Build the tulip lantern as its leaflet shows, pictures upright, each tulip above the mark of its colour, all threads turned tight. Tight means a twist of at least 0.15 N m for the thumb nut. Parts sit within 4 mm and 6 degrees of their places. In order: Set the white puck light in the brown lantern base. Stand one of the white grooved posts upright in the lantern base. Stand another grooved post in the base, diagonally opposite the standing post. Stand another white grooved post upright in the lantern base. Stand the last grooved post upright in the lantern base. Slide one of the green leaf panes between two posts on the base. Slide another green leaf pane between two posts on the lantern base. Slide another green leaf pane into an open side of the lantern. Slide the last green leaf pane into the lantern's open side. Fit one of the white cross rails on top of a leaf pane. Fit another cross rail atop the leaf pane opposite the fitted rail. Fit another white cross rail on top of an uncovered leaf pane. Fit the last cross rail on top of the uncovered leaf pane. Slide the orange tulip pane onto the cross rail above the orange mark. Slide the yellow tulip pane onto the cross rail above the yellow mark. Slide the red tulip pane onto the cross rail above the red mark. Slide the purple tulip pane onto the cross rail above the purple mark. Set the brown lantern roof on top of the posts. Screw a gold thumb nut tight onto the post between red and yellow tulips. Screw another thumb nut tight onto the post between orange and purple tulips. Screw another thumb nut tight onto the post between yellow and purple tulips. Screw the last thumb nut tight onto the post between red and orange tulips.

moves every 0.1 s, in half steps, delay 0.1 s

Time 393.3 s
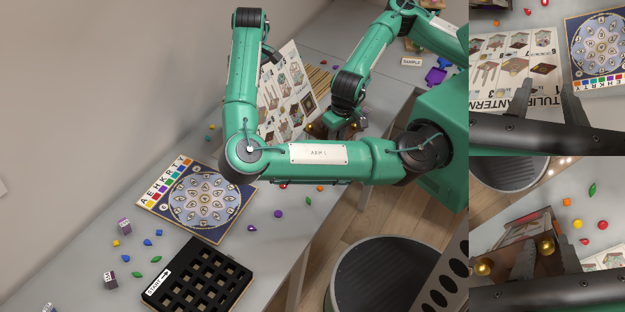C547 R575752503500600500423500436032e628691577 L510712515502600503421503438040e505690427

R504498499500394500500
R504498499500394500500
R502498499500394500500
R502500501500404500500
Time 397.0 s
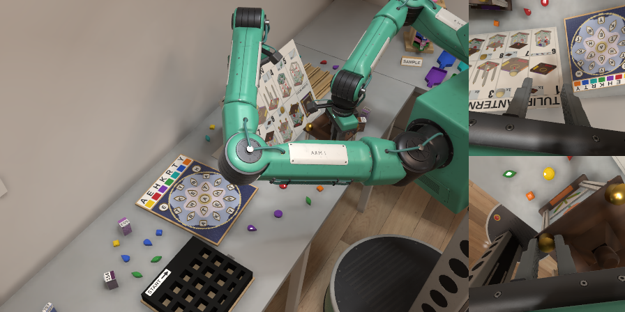C547 R575752503500600500472500596022e629680575 L510712515502600503421503438040e505690427

R504498501500514500500
R502498501500524500500
R502498501500518500500
hold
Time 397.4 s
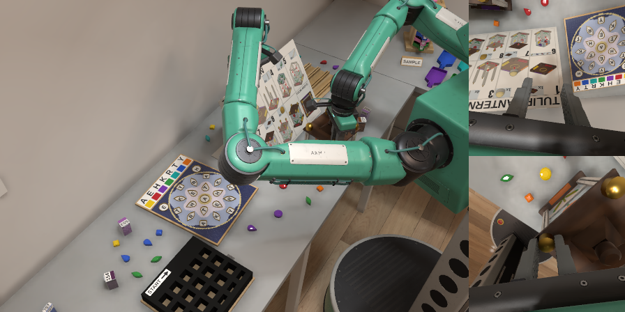C547 R575752503500600500482500598022e629679575 L510712515502600503421503438040e505690427

hold
R504498499500512500500
R504498499500522500500
R504498499500518500500
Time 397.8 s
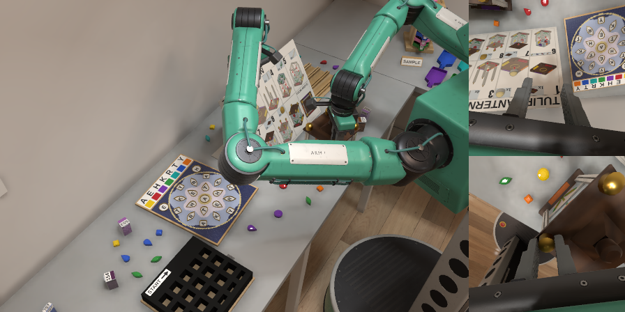C547 R575752503500600499491501600022e629678575 L510712515502600503421503438040e505690427

hold
hold
R504502501500506500500
R504504501500510500500
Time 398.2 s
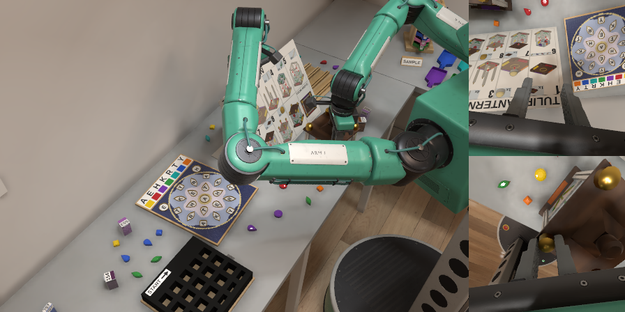C547 R575752503500600499495501600022e629678574 L510712515502600503421503438040e505690427

R504504501500514500500
R504504501502518501500
hold
hold
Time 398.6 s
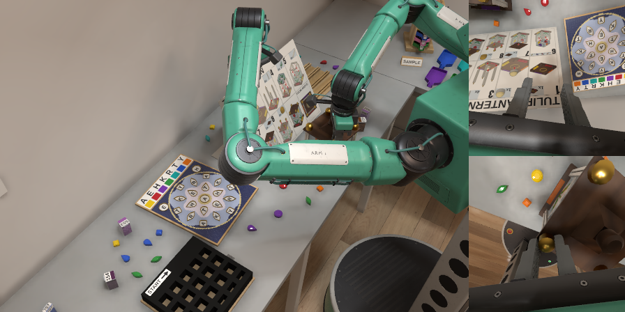C547 R575752503500600500504500600022e629677574 L510712515502600503421503438040e505690427

hold
R502498501500500500500
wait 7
R502498499500500500514
hold
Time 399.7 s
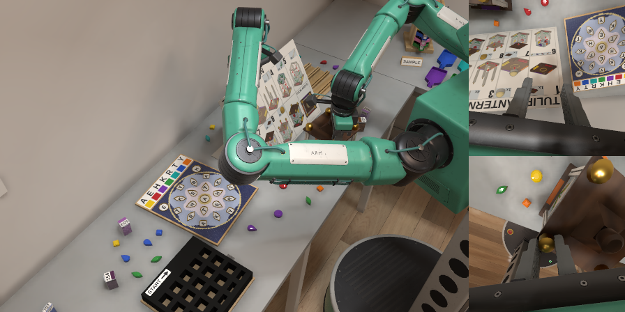C547 R575752503500600500504500600030e629677574 L510712515502600503421503438040e505690427

hold
hold
R504496499
R504486501500502500500
R505470503
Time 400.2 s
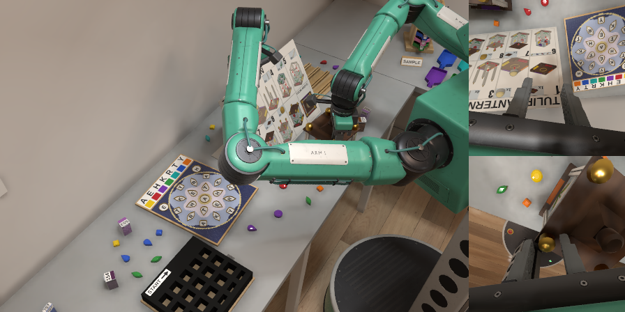C547 R575751503500600499505501600036e630677574 L510712515502600503421503438040e505690427

R508446508500506500500
R516432519500516500506
R533446542502534501500
R546468562501548498505
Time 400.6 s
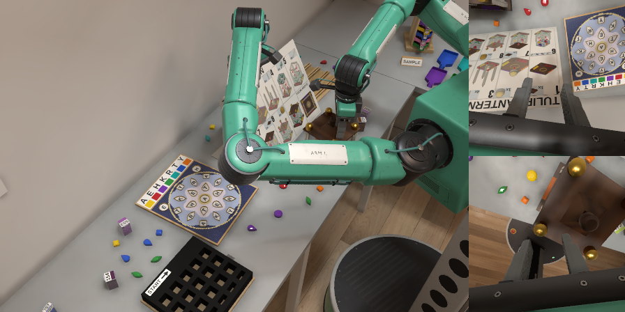C547 R578739507500600500518500598042e636670578 L510712515502600503421503438040e505690427

R554480572500556500500
R555486574500558500504
R555488574501558498500
R554488572501558498505
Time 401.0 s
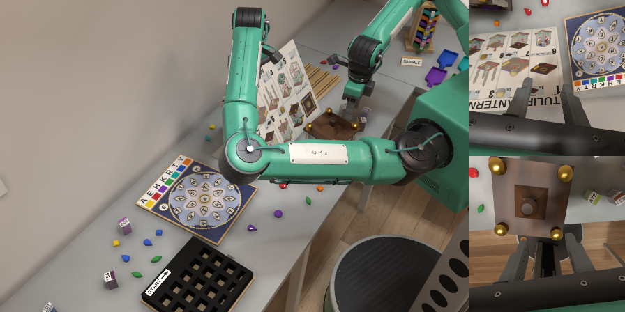C547 R590736524500600499558501582050e652664589 L510712515502600503421503438040e505690427

R554486572502558499500
R554486572502558499504
R550488569500556500500
R546490562500550500500
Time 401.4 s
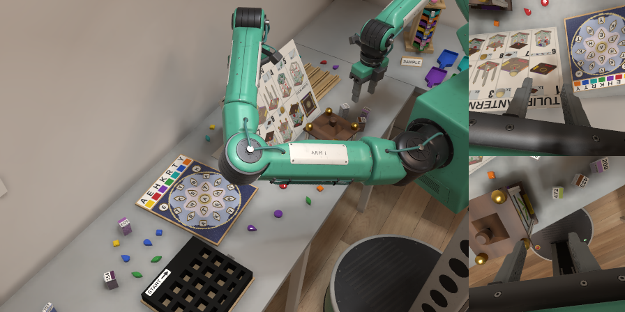C547 R601734539500600499587500549059e671660597 L510712515502600503421503438040e505690427

R534492544501534498500
R522494526501520498500
R510496511502510501500
hold
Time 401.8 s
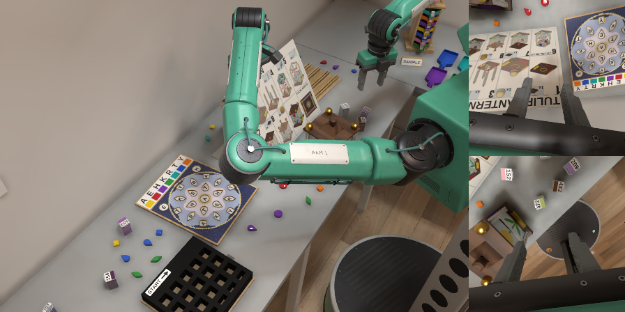C547 R606732546500600500595500532059e679659599 L510712515502600503421503438040e505690427

R504500499500500500500
hold
hold
hold
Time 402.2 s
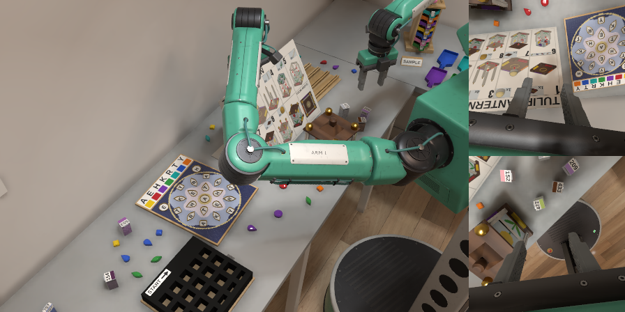C547 R606733546500600499595500532059e679659599 L510712515502600503421503438040e505690427

R502498499
hold
hold
hold
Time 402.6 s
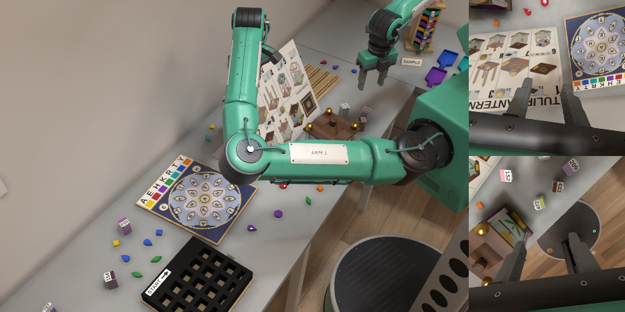C547 R606733546500600499595500532059e679659599 L510712515502600503421503439040e505690427

hold
hold
hold
hold
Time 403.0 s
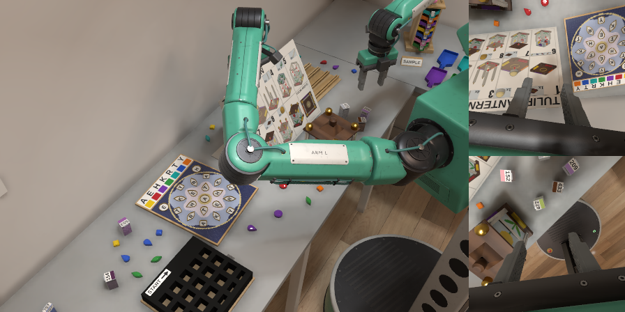C547 R606733546500600500595500532059e679659599 L510712515502600503421503438040e505690427

done
